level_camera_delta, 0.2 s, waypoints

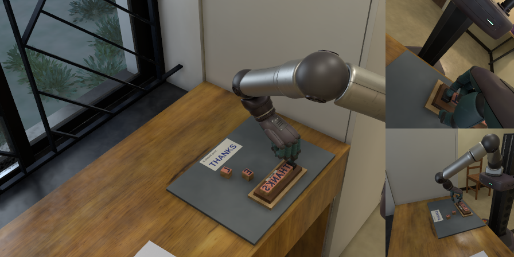R 198 981 1012, 3 100 -2, 76 -3 -65, 17, tips 15 24 124, 15 68 126, 6 43 74, -10 40 66, -21 39 59. Camera 1040, -4 65 76, 100 6 0

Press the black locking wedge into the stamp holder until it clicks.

R497502499502500504505t500500500i500509501m500500500r500499499l501500500
